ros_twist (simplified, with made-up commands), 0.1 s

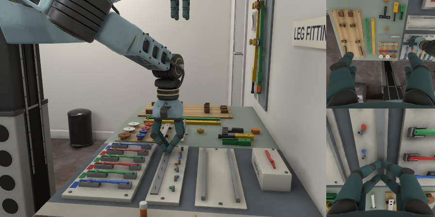R 420 -139 20, 0 0 -100, -100 1 0, 0, tips 19 -5 131, 19 8 130, -19 8 131, -19 -7 131. L 434 126 386, 0 0 -100, 0 -100 0, 112, tips 19 66 131, 19 -66 131, -19 -66 131, -19 66 131. Base. Camera 515 -957 316, -13 97 -23, 99 13 -1

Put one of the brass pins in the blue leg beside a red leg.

right_twist: {linear: {x: -0.054, y: -0.003, z: 0.072}, angular: {x: 0.00, y: 0.01, z: -0.17}}
right_gripper: {position: 0.000}
right_thumb: {thumb_x: 0.000, thumb_y: 0.000, thumb_z: 0.000}
right_index: {index_x: 0.000, index_y: 0.000, index_z: 0.000}
right_middle: {middle_x: 0.000, middle_y: 0.000, middle_z: 0.000}
right_ring: {ring_x: 0.000, ring_y: 0.000, ring_z: 0.000}
left_twist: {linear: {x: 0.000, y: 0.000, z: 0.000}, angular: {x: 0.00, y: 0.00, z: 0.00}}
left_gripper: {position: 0.112}
left_thumb: {thumb_x: 0.000, thumb_y: 0.000, thumb_z: 0.000}
left_index: {index_x: 0.000, index_y: 0.000, index_z: 0.000}
left_middle: {middle_x: 0.000, middle_y: 0.000, middle_z: 0.000}
left_ring: {ring_x: 0.000, ring_y: 0.000, ring_z: 0.000}
cmd_vel: {linear: {x: 0.000, y: 0.000}, angular: {z: 0.00}}
